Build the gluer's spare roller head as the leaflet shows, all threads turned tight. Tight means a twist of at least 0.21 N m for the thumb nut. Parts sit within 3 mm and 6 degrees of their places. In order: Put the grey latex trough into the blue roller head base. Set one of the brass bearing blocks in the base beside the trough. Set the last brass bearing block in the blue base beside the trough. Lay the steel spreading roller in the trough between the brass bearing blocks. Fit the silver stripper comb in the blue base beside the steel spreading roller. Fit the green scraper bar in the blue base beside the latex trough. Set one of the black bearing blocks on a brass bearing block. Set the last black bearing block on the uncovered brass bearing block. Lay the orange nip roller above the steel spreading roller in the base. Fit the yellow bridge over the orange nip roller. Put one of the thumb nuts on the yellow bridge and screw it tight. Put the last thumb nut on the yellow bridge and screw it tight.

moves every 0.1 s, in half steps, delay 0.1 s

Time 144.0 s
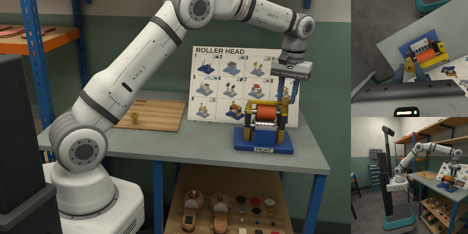C524 R586595490500600500420500560029e505519449

R501502502500526500500
hold
hold
R500500500500500500500
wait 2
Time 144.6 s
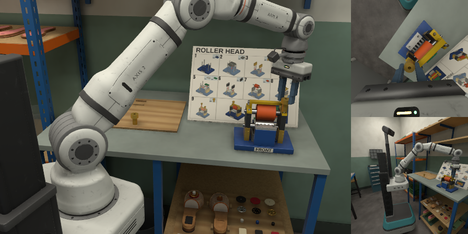C524 R586595490500600500441500581029e505519449

hold
R500500500500492500510
R501502502500478500508
R501502502500442500500
R500502500500406500500
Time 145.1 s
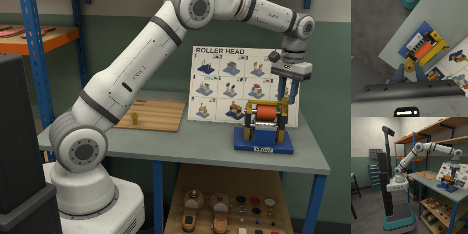C524 R586595490500600500436500577032e505519449

R499500498502386499500
R500500500502382499500
R500500500500382500500
R500500500500384500500
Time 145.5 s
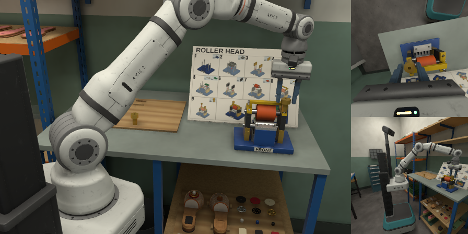C524 R587595490500600500400500504037e505519449

R500498500500384500500
R502498499500382500500
R500500500500382500500
R499500498501382502500
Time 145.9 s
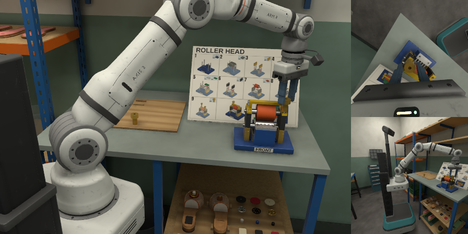C524 R587595490500600500430500428037e505519449

R499498498500384500500
R500500500500384500500
R500500500500382500500
R500500500500382500500
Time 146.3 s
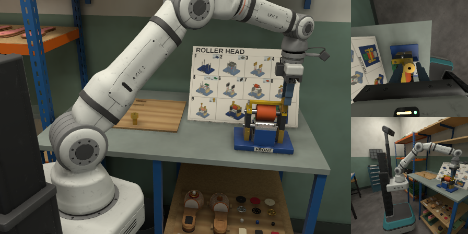C524 R586595490500600500506500400037e505519449

R500498500500384500500
R500500500500384500500
R500500500500382500500
R499500498500382500500
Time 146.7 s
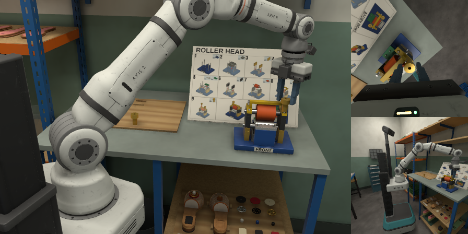C524 R587595490500600500578500438037e505519449

R500498500500382500500
R500500500500384500500
R500500500500384500500
R500500500500382500500
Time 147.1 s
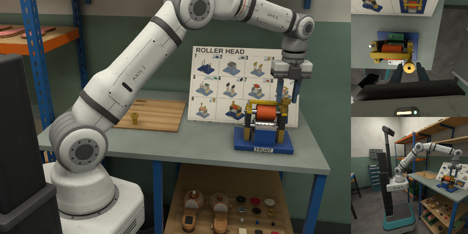C524 R587595490500600500600500506037e505519449

R500500500500382500500
R500500500500384500500
R500500500500384500500
R500498500500382500500
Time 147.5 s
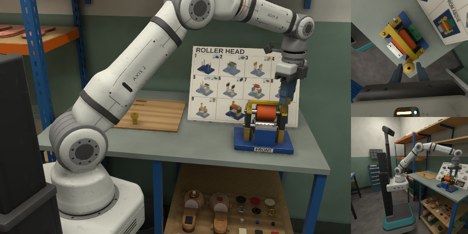C524 R587595490500600499563501578037e505519449

R499500498500382500500
R499500498501390502463
R500500500501424502500
R500500500500462500500
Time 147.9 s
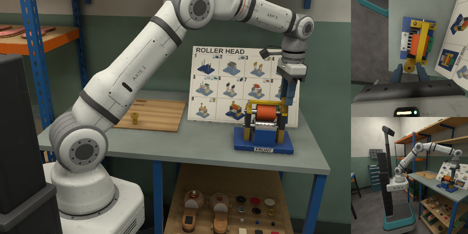C524 R586595490500600499486501599037e505519449

R500500500500486500500
hold
hold
hold
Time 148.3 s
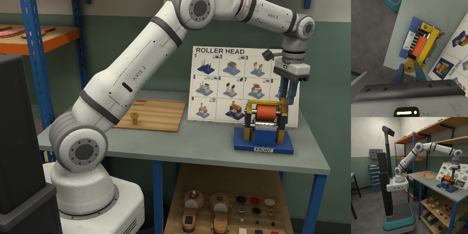C524 R587595490500600499468500595027e505519449

hold
R500500500500546500500
R500500500500590500500
R500500500500610500500
R500500500499610498500
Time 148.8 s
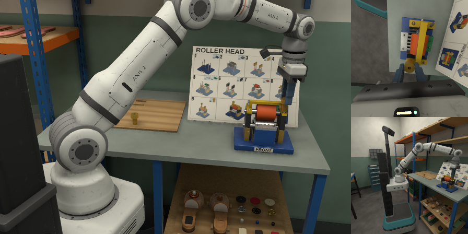C524 R587595490499600500518500598027e505519449

R500500500499612498500
R500500500500612500500
R500500500500612500500
R501500502499612498500
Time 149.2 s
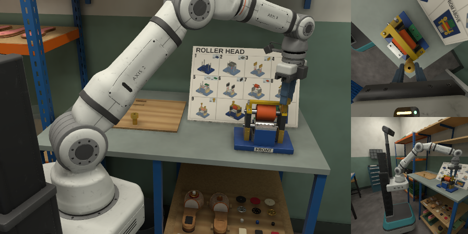C524 R586595490500600500583500556027e505519449

R501500502499612498500
R501500502500612500500
R501500502500612500500
R501500502500612500500
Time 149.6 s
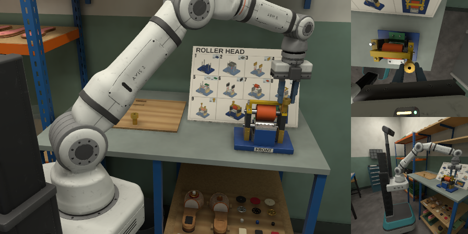C524 R586595490500600500598500480027e505519449

R501500502498612501500
R501500502498612501500
R501500502500612500500
R501500502500612500500
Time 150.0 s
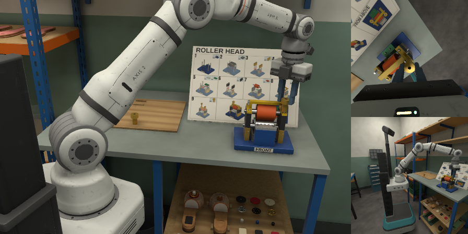C524 R586595490500600500554500416027e505519449

R501500502500610500500
R501500502500610500500
R503500500500612500500
R503500500500612500500
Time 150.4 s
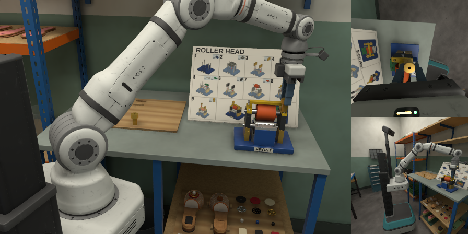C524 R586595490500600500488500401027e505519449

R503500500500612500500
R503500500498612501500
R502500499498612501500
R502500499498612501500
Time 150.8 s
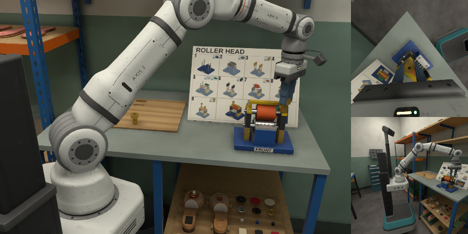C524 R586596490500600500415500447027e505519449

R502500499498612501500
R502500499498612501500
R502500499498612501500
R500500500498612501500
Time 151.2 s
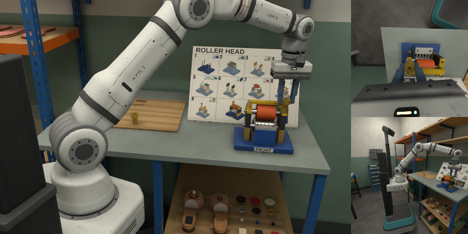C524 R586596490500600500401500514027e505519449

R500500500498612501500
R500500500498604501500
R500500500498568501500
R500500500500528500500
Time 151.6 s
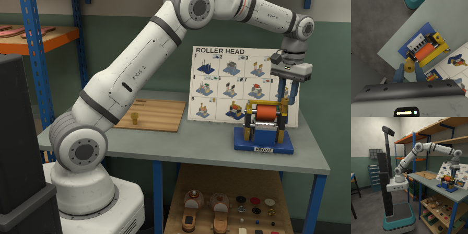C524 R586596490500600500440500580027e505519449

hold
hold
R500500500500492500510
R500500500500478500500
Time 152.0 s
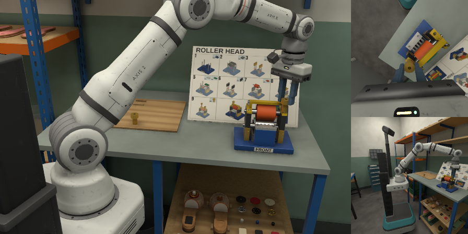C524 R586596490500600500440500580027e505519449

R500500500500442500500
R500500500500406500500
R500500500500386500500
R500500500500382500500
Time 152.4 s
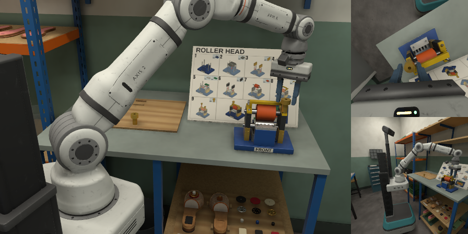C524 R587596490500600500410500544037e505519449

R500498500500382500500
R500498500500384500500
R500498500500384500500
R499500498500382500500
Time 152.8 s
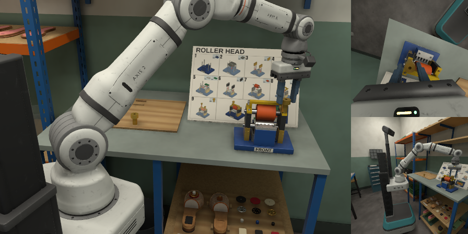C524 R587596490500600500407500463037e505519449

R499500498501382502500
R500500500501384502500
R500498500500384500500
R500500500500382500500
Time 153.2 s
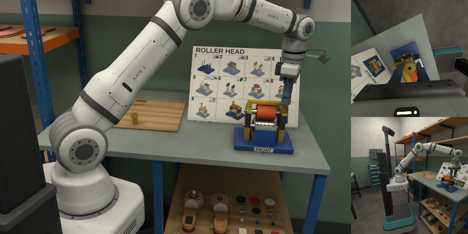C524 R587596490500600500475500403037e505519449

R500498500500382500500
R502500499500382500500
R499500498500382500500
R499500498500384500500
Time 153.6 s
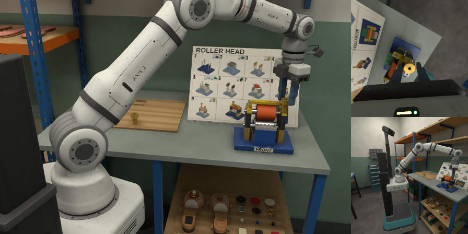C524 R587596490500600500546500411037e505519449

R500498500500384500500
R500498500500382500500
R500500500500382500500
R500500500500384500500
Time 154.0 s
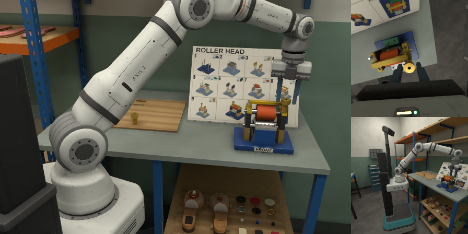C524 R587595490500600500597500475037e505519449

R500500500500384500500
R500498500500382500500
R500498500500382500500
R500500500500382500500
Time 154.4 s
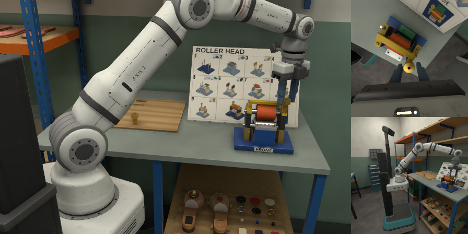C524 R587595490500600499584500555037e505519449

R500500500501382502500
R500500500501384502500
R500500500500384500500
R499500498500390500463
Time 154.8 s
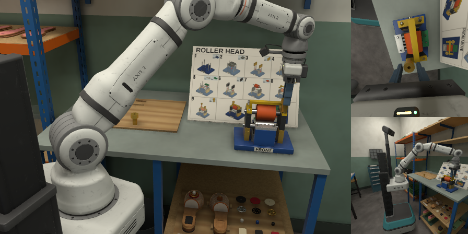C524 R587595490500600500516500599037e505519449

R499498498500422500500
R500498500500462500500
R500500500502488499500
hold
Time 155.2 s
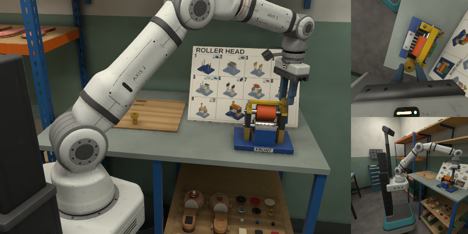C524 R587595490500600499469501595029e505519449

R500500500500500500500
hold
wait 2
R500500500500544500500
R500500500500588500500
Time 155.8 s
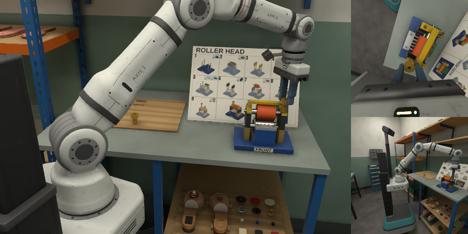C524 R587595490500600500469500595029e505519449

R500500500500610500500
R500500500500610500500
R500500500500612500500
R500500500500612500500
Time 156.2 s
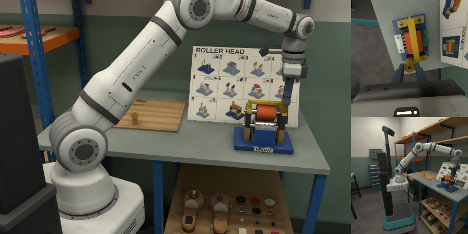C524 R587595490500600500536500593029e505519449

R500500500500612500500
R501500502500612500500
R501500502500612500500
R501500502500612500500
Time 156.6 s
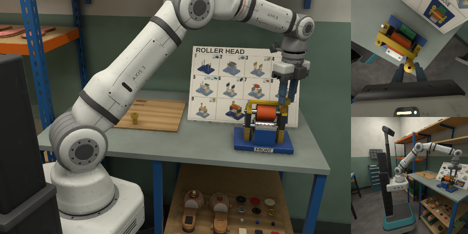C524 R586595490500600500596500529029e505519449

R501500502500612500500
R501500502500612500500
R501500502500610500500
R501500502500610500500
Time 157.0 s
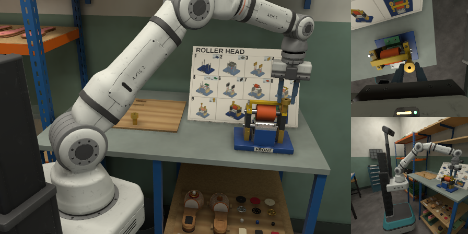C524 R586595490500600500592500461029e505519449

R501500502500612500500
R501500502500612500500
R501500502500612500500
R503500500500612500500
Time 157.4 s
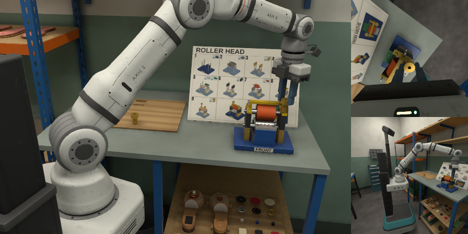C524 R586595490500600500537500407029e505519449

R503500500500612500500
R503500500500612500500
R503500500500612500500
R503500500498612501500
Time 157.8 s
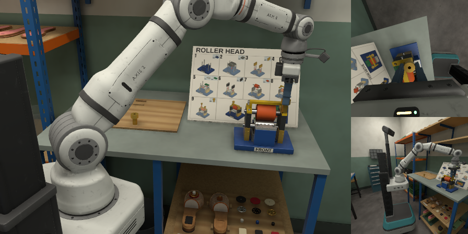C524 R586596490500600500451500413029e505519449

R503500500498612501500
R502500499500612500500
R502500499499610498500
R502500499499610498500
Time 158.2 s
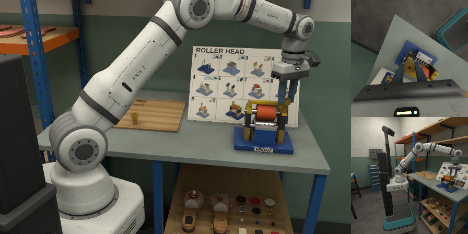C524 R586596490500600500406500465029e505519449

R502500499500612500500
R502500499500612500500
R502500499500612500500
R500500500500604500500
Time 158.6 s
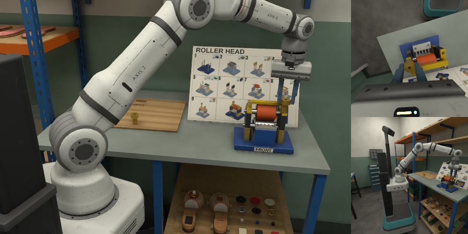C524 R586596490500600500414500551029e505519449

R500500500500568500500
R500500500500528500500
hold
hold
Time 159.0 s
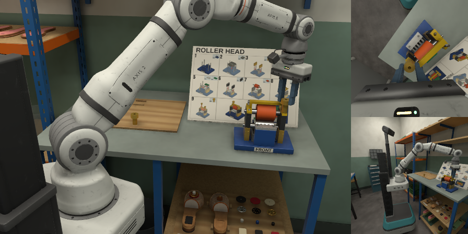C524 R587596490500600500441500581029e505519449

R500500500500492500510
R500500500500478500508
R500500500500442500500
R500500500500406500500
